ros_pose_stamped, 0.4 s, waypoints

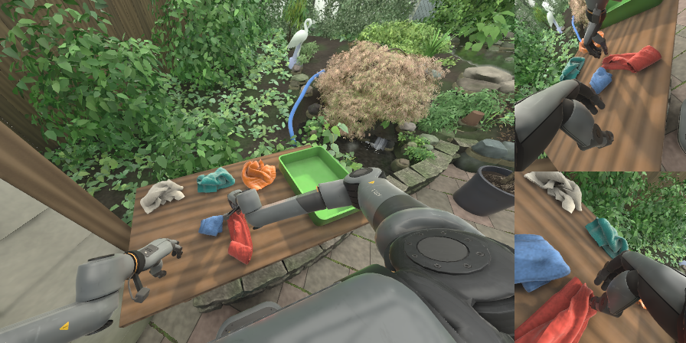R 544 -72 52, 0 0 -100, 98 19 0, 22, tips 17 28 123, 25 66 124, 6 66 125, -14 66 121. L 374 191 125, -6 6 -100, -76 64 9, 44, tips 17 -16 123, 26 -77 125, 6 -77 125, -15 -77 121. Base. Camera 125 -26 745, 64 -23 -73, -33 -94 0
right_pose: {position: {x: 0.5438, y: -0.0716, z: 0.0523}, orientation: {x: -0.637, y: -0.771, z: 0.002, w: 0.001}}
right_gripper: {position: 0.0218}
right_thumb: {thumb_x: 0.0166, thumb_y: 0.0276, thumb_z: 0.1235}
right_index: {index_x: 0.0253, index_y: 0.0661, index_z: 0.1245}
right_middle: {middle_x: 0.0056, middle_y: 0.0657, middle_z: 0.1248}
right_ring: {ring_x: -0.0143, ring_y: 0.0663, ring_z: 0.1209}
left_pose: {position: {x: 0.3744, y: 0.1914, z: 0.1250}, orientation: {x: 0.420, y: -0.906, z: -0.042, w: 0.015}}
left_gripper: {position: 0.0443}
left_thumb: {thumb_x: 0.0171, thumb_y: -0.0164, thumb_z: 0.1235}
left_index: {index_x: 0.0263, index_y: -0.0770, index_z: 0.1248}
left_middle: {middle_x: 0.0056, middle_y: -0.0774, middle_z: 0.1248}
left_ring: {ring_x: -0.0153, ring_y: -0.0773, ring_z: 0.1212}
base: {forward: 0.0000, left: 0.0000, turn_left: 0.000}

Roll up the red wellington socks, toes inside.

right_pose: {position: {x: 0.5190, y: -0.0786, z: 0.0773}, orientation: {x: -0.696, y: -0.718, z: -0.007, w: -0.006}}
right_gripper: {position: 0.0303}
right_thumb: {thumb_x: 0.0166, thumb_y: 0.0231, thumb_z: 0.1235}
right_index: {index_x: 0.0254, index_y: 0.0706, index_z: 0.1245}
right_middle: {middle_x: 0.0056, middle_y: 0.0694, middle_z: 0.1248}
right_ring: {ring_x: -0.0144, ring_y: 0.0703, ring_z: 0.1209}
left_pose: {position: {x: 0.3744, y: 0.1914, z: 0.1251}, orientation: {x: 0.421, y: -0.906, z: -0.039, w: 0.012}}
left_gripper: {position: 0.0446}
left_thumb: {thumb_x: 0.0168, thumb_y: -0.0171, thumb_z: 0.1235}
left_index: {index_x: 0.0261, index_y: -0.0763, index_z: 0.1248}
left_middle: {middle_x: 0.0056, middle_y: -0.0770, middle_z: 0.1248}
left_ring: {ring_x: -0.0152, ring_y: -0.0772, ring_z: 0.1212}
